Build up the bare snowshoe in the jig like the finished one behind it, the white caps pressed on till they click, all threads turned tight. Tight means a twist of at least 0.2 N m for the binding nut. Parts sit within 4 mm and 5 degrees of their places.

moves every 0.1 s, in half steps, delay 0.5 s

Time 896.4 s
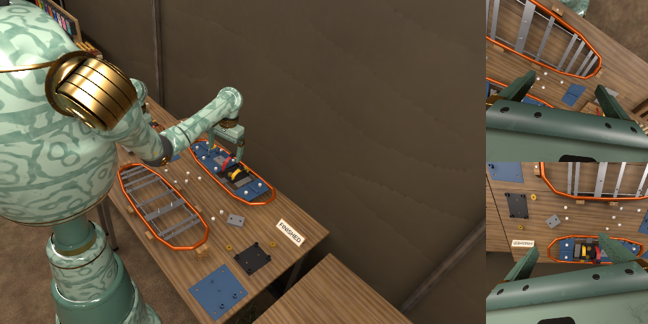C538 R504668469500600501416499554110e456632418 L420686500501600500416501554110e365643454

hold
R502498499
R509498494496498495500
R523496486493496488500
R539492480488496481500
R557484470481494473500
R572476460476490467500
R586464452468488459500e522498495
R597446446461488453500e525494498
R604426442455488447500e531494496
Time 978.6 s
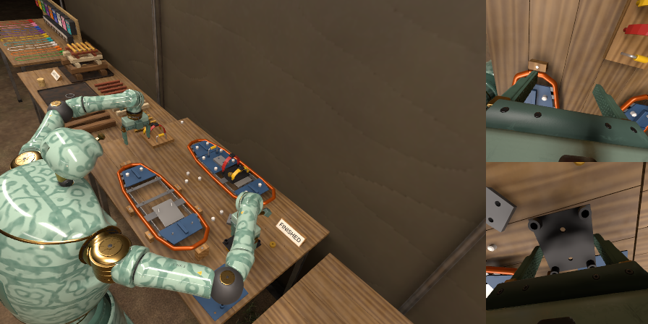C538 R524736427501600500565499424093e513686356 L401722549500600500575500566102e334677523

R402498551
R402500551501498502500
R402500551
R402502551
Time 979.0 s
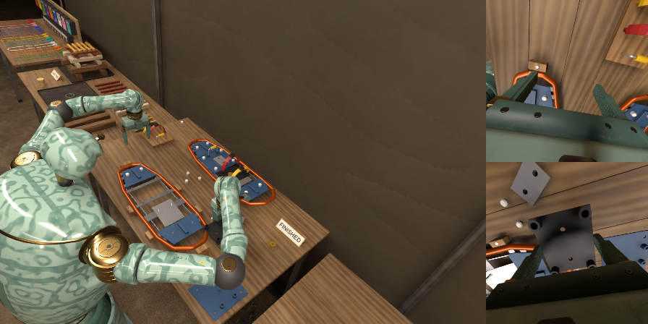C538 R504731437501600500565500424093e514685367 L401722549500600500575500566102e334677523

R404502550
R404504550500498500500
R404504550
R407506547501498502500
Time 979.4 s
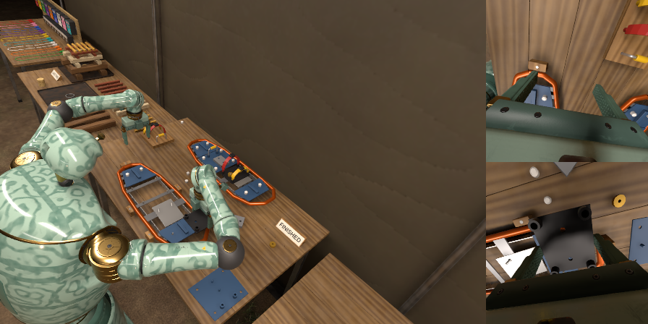C538 R484731447501600500567499425093e512686384 L401722549500600500575500566102e334677523

R428514536
R452520524
R477516512
R491506504
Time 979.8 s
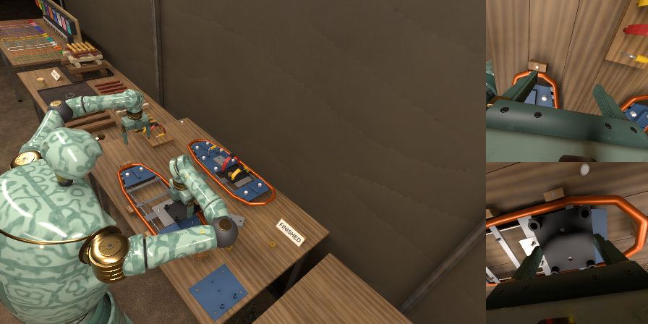C538 R463732458501600500567499426093e505688403 L401722549500600500575500566102e334677523

hold
hold
R502506499
R502514499
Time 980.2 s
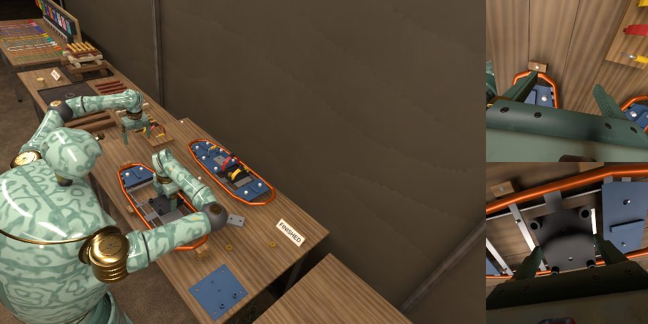C538 R449735464501600500568499426093e499690413 L401722549500600500575500566102e334677523

R501518497
R499518498
R499518498
R499518498
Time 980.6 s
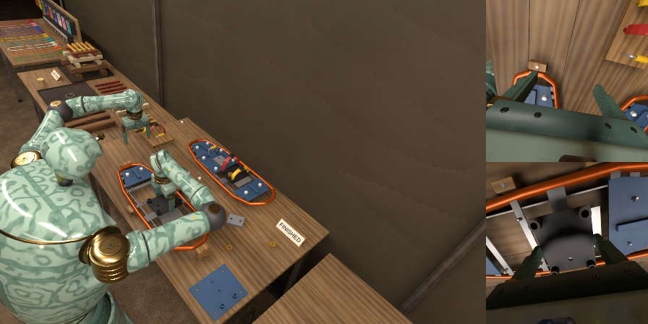C538 R449736465500600500568500426093e499691413 L401722549500600500575500566102e334677523

R499520498
R500518500 L499498498
R500510500
hold
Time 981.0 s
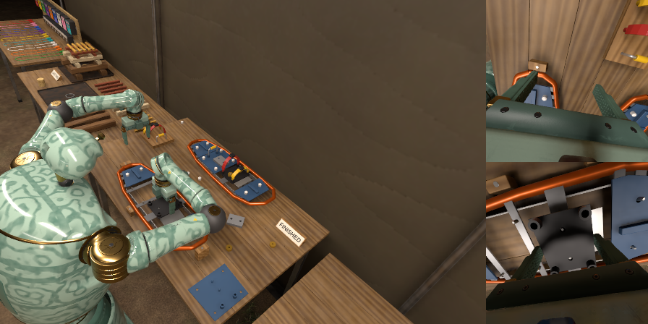C538 R449740465500600500568500426093e499693413 L401722549500600500575500566102e334677523

hold
R499500498499500498511
hold
hold
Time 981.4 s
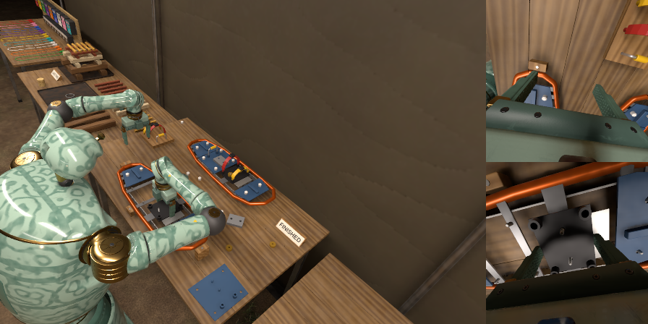C538 R449744465500600500568500426093e499696412 L401722549500600500575500566102e334677523

hold
R502488499
R504468498
R521454498
R548452496
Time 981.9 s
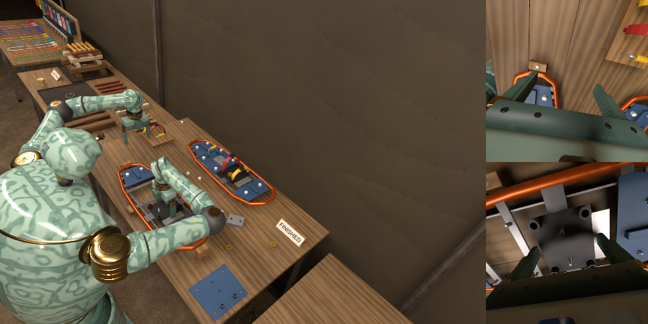C538 R449744465501600500568499426104e499695413 L401722549500600500575500566102e334677523

R578464494
R598480492
R608496490
R613504491
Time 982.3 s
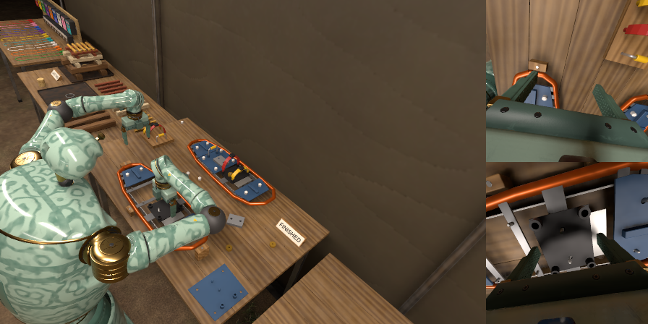C538 R450740465501600500568499426104e500692412 L401722549500600500575500566102e334677523

R614510493
R611514491502500499500
R598518492
R575518493
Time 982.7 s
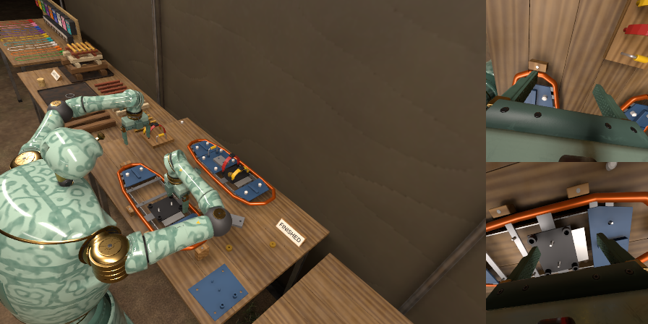C538 R467734464501600500568499426104e506687401 L401722549500600500575500566102e334677523

R546514496
R519506499
hold
hold
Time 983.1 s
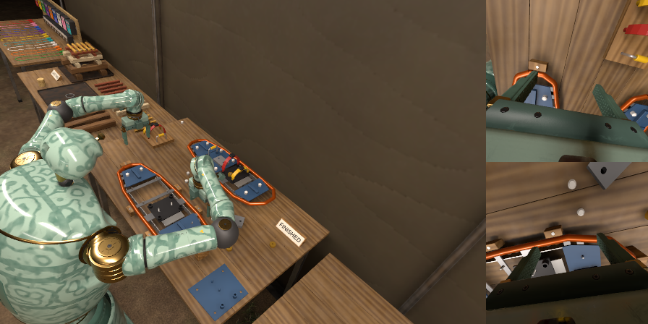C538 R491736462500600500568500426104e510687391 L401722549500600500575500566102e334677523

hold
hold
hold
R498498501
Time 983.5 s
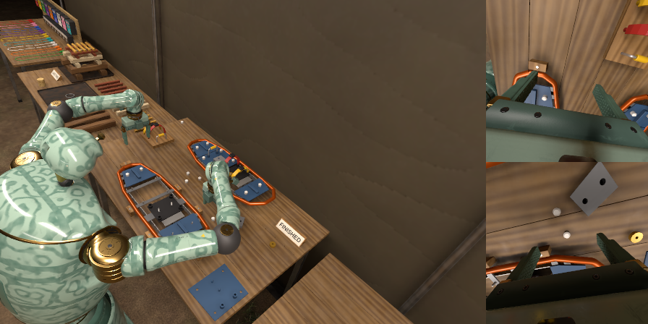C538 R499739462501600500568500426104e510687390 L401722549500600500575500566102e334677523

hold
R497498499
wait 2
R500508500500500500460
R500518500498500501460
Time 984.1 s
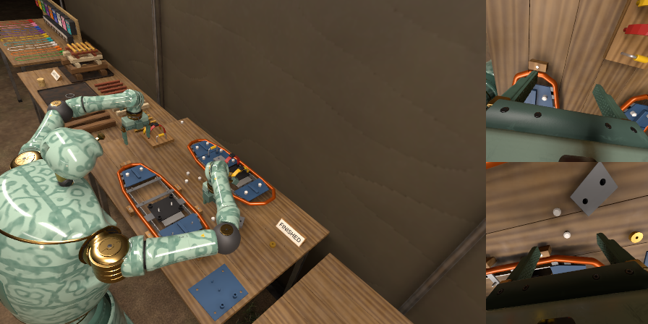C538 R499739462501600501568500426104e510687390 L401722549500600500575500566102e334677523

R499522498498500501460
R499520498501500502467
R499518498
R499518498
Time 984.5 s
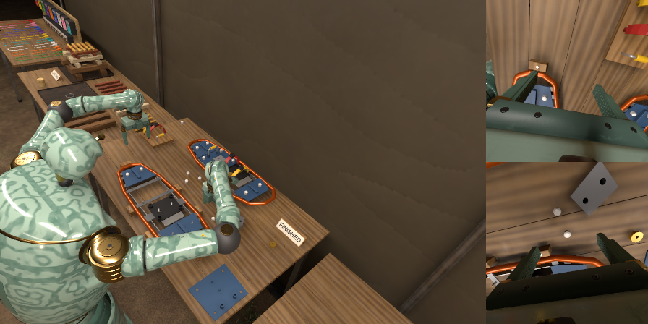C538 R499739462501600501568500426096e510687390 L401722549500600500575500566102e334677523

R500520500
R500522500
R500524500
R499526498
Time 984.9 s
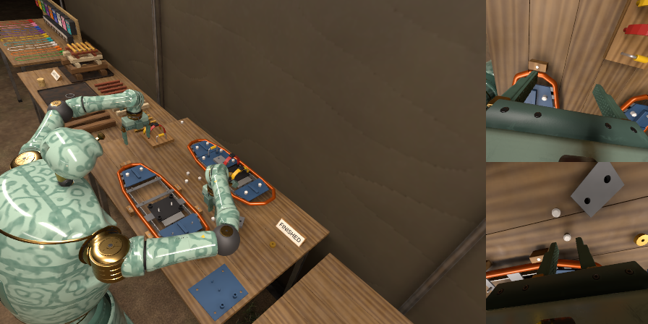C538 R499744462500600500568500426033e510690390 L401722549500600500575500566102e334677523

R499518498
hold
hold
hold
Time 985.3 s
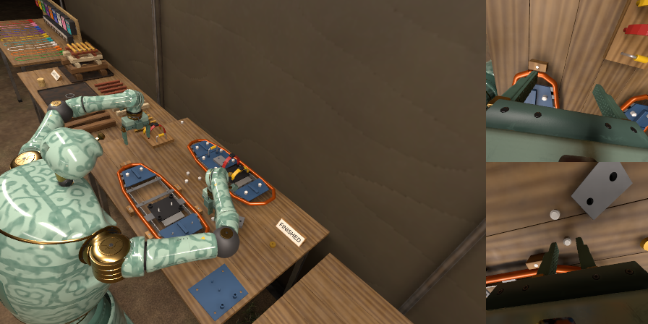C538 R499749462500600500568500426033e510693390 L401722549500600500575500566102e334677523

R500500500500500500467
hold
hold
hold
R497488499
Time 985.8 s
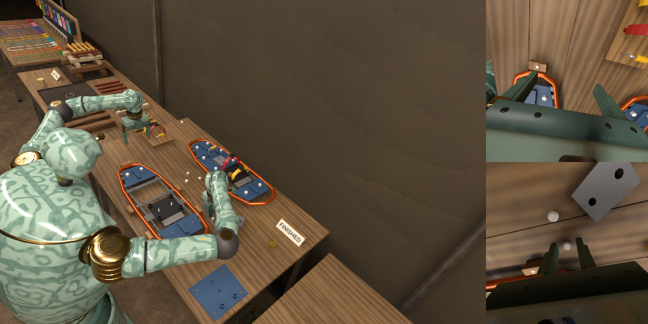C538 R499751462500600500568500426033e510694390 L401722549500600500575500566102e334677523

R496472495
R490454491
R484440487
R470438475e505476485
R452450461
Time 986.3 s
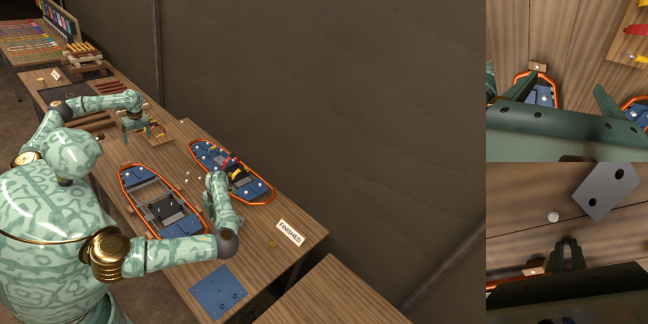C538 R499751462500600500568500426015e510694390 L401722549500600500575500566102e334677523

R437466450
R428484445
R425496442
R424500440
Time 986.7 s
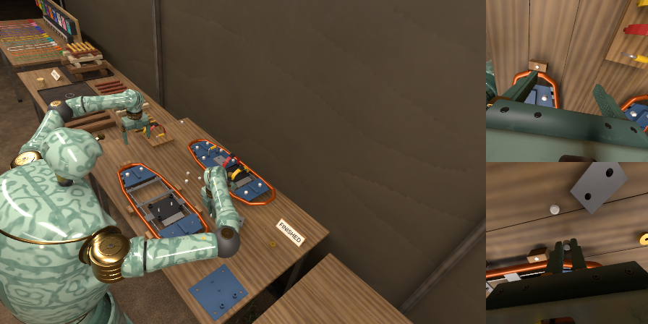C538 R497741460500600501568500426015e511688388 L401722549500600500575500566102e334677523

R424502440
R424504440
R433508447
R449512460
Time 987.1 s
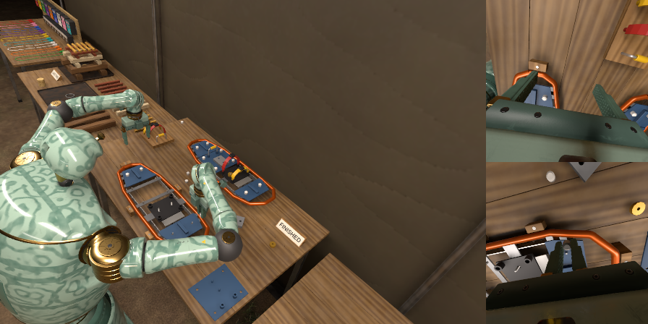C538 R484735450500600501568500426015e512688382 L401722549500600500575500566102e334677523

R469514476
R485508489
hold
R497500499
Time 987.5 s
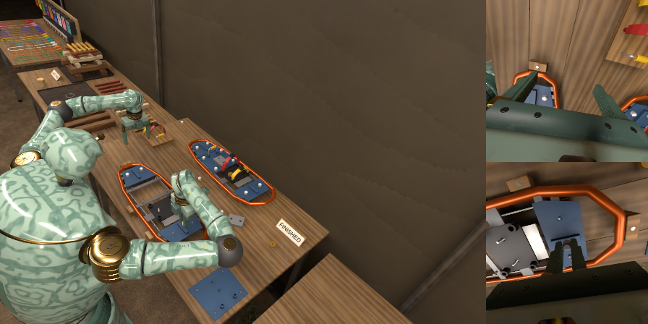C538 R468736437501600501568500426015e513690380 L401722549500600500575500566102e334677523

hold
hold
hold
R500508500
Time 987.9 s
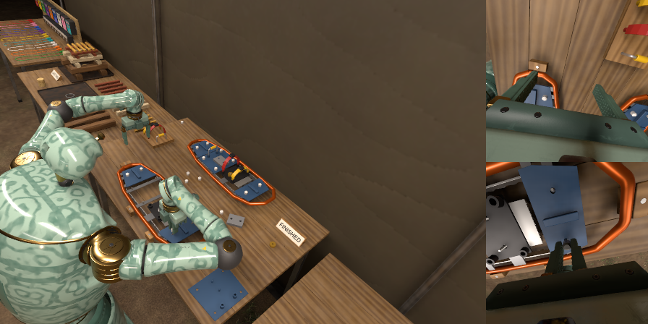C538 R463738433500600500568500426015e513692380 L401722549500600500575500566102e334677523

R498516501
R498518501
R500514500
R500510500
R499504498499500498500
hold
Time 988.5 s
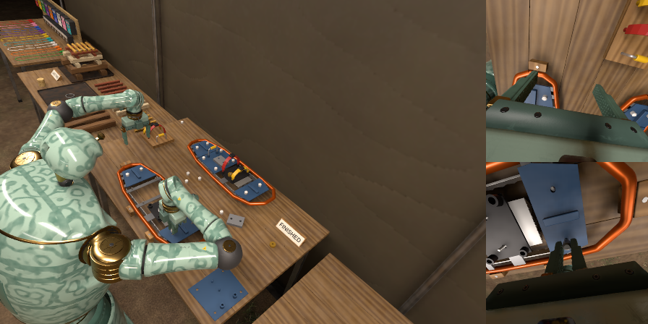C538 R463739433500600500568500426015e512693381 L401722549500600500575500566102e334677523

hold
R500498500
hold
R500498500500500500512
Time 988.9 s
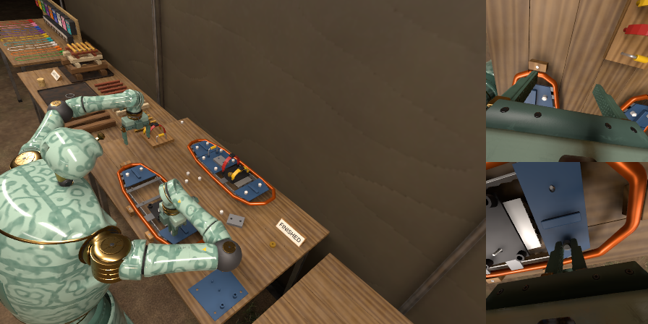C538 R463742433500600500568500426015e512694381 L401722549500600500575500566102e334677523

hold
hold
R499500498
R499494498
R499482498
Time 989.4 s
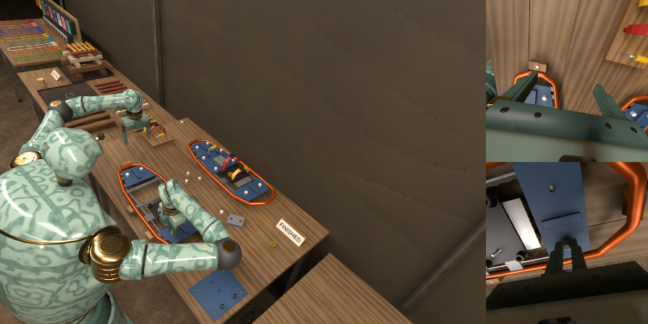C538 R463742433500600500568499426016e512694381 L401722549500600500575500566102e334677523

R497478499
hold
R500496500
hold
hold
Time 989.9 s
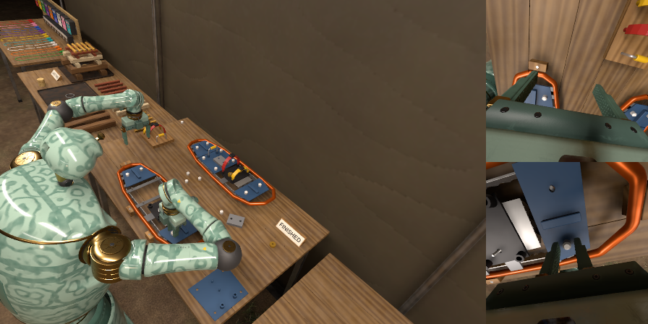C538 R463741433501600500568499426027e512693381 L401722549500600500575500566102e334677523

hold
R500500500500500500473
hold
hold
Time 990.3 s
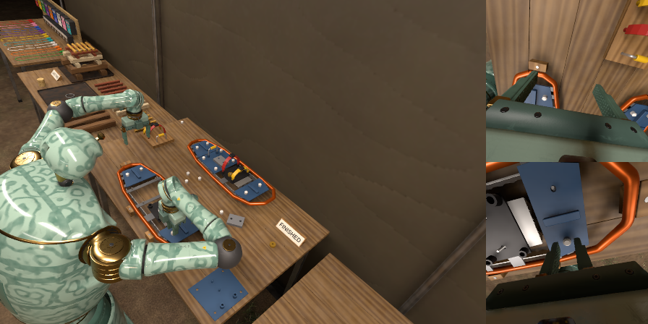C538 R463739433501600500568499426027e512692381 L401722549500600500575500566102e334677523

hold
hold
R499506498
R499512498
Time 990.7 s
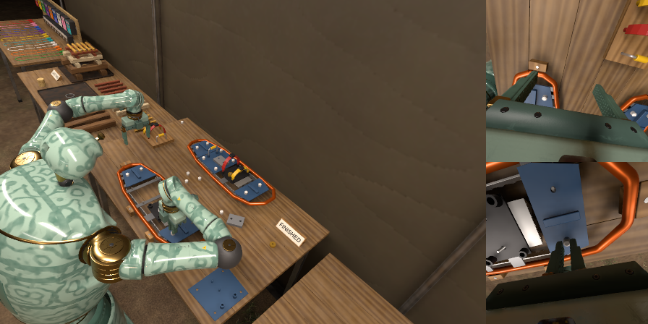C538 R463739433500600499568499426000e512692381 L401722549500600500575500566102e334677523

R499516498
R500516500
R499522498
R499528498500500500500
R499528498
R500526500
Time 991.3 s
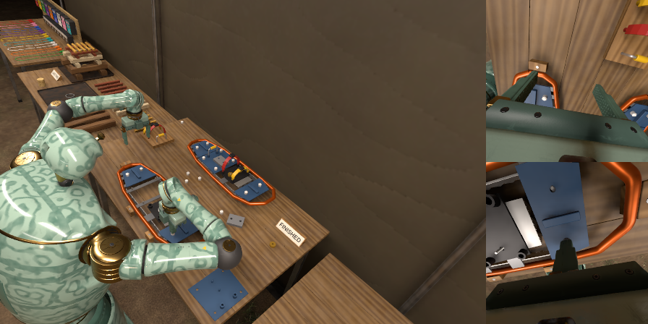C538 R463740433500600500568499426000e512693381 L401722549500600500575500566102e334677523

R500510500
R499492498
R499490498
R499492498
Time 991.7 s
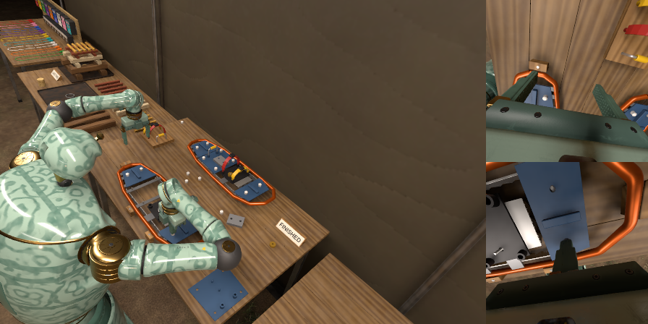C538 R463741433501600501568500426000e512694381 L401722549500600500575500566102e334677523

hold
hold
R500498500
hold
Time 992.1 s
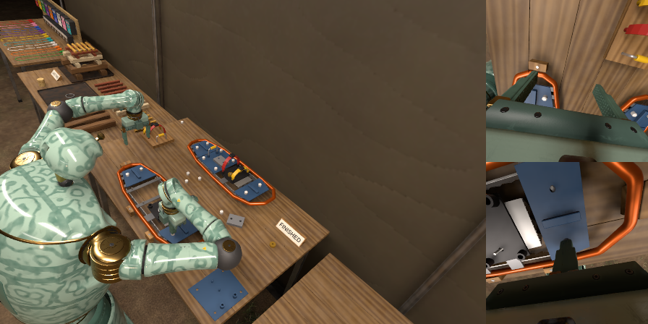C538 R463740433501600500568499426000e512693381 L401723549500600500575500566102e334677523

hold
hold
hold
R500498500500500500527
hold
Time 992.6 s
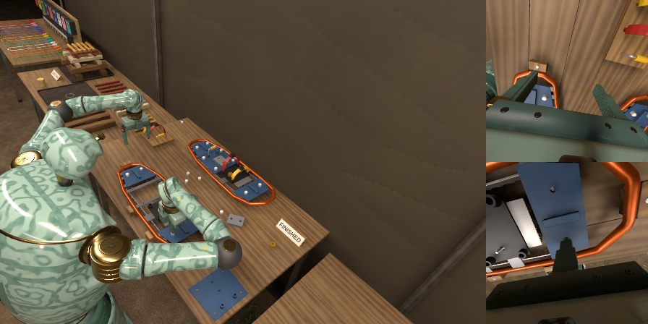C538 R463739433501600500568499426000e512693381 L401722549500600500575500566102e334677523

hold
R499500498
R499508498
R499520498
R499520498
R499512498
